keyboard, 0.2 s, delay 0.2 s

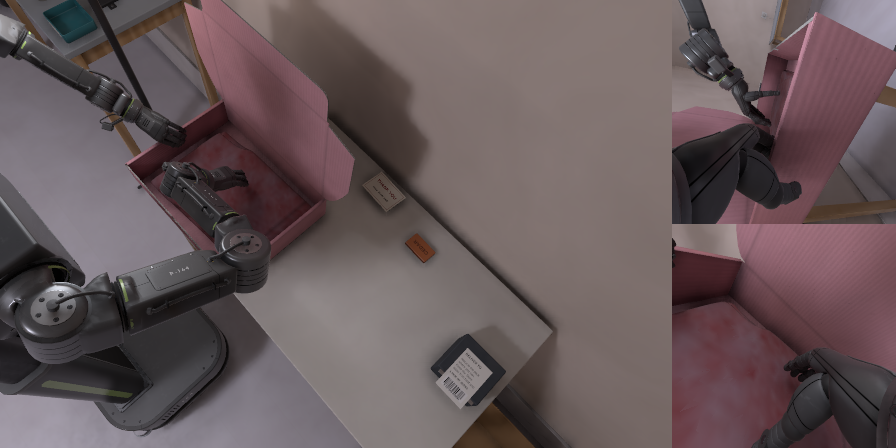R -232 1081 566, 1 100 1, 74 -2 67, 81, tips 12 -11 103, 18 89 104, 3 90 105, -11 90 102, -23 87 86. L -380 1076 714, 48 83 28, -67 14 73, 22, tips 13 -22 104, 18 -57 105, 3 -57 105, -10 -57 102, -23 -59 92. Base. Camera 1140, 5 92 40, 100 -6 0

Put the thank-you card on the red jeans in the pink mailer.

L> x1
